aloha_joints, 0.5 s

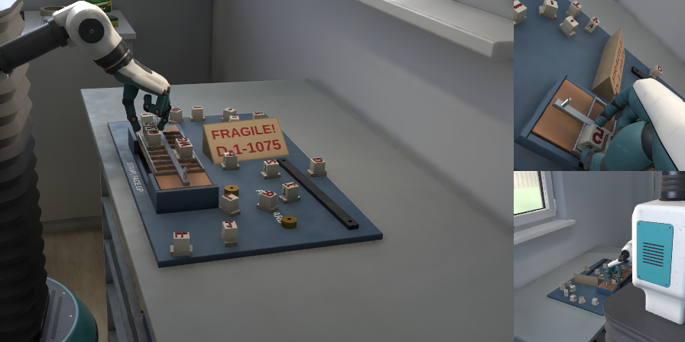R joints -2 22 119 23 -77 2, 428 -293 82, 0 0 -100, 99 16 0, 18, tips 16 24 124, 15 70 125, 7 44 64, -10 42 56, -22 42 51. Torso joints 412. Base. Camera 427 -1546 548, 16 90 -41, 99 -15 5
[-0.028, 0.389, 2.069, 0.403, -1.348, 0.041, 0.18, 0.016, 0.024, 0.124, 0.015, 0.070, 0.125, 0.007, 0.044, 0.064, -0.010, 0.042, 0.056, -0.022, 0.042, 0.051, 0.412, 0.000, 0.000, 0.000]

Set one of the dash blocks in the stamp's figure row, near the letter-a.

[0.072, 0.334, 2.084, 0.412, -1.468, -0.028, 0.26, 0.015, 0.019, 0.124, 0.015, 0.075, 0.125, 0.007, 0.043, 0.074, -0.010, 0.041, 0.064, -0.022, 0.040, 0.058, 0.412, 0.000, 0.000, 0.000]
